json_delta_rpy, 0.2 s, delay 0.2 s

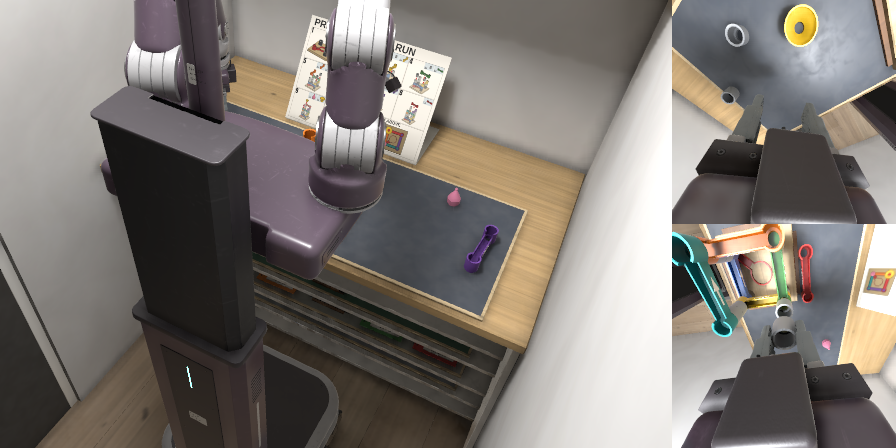R 385 -59 272, -1 0 -100, 100 3 -1, 33. L 385 310 170, 0 -2 -100, -74 -67 1, 56. Base. Camera -679 -491 1111, 64 27 -72, 45 -89 6

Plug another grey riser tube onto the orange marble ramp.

{"right": {"grip": 0.24}, "left": {"position": {"x": 14.1, "y": 38.2, "z": -26.6}, "rotation": {"roll": -0.2, "pitch": -0.1, "yaw": 5.8}}}
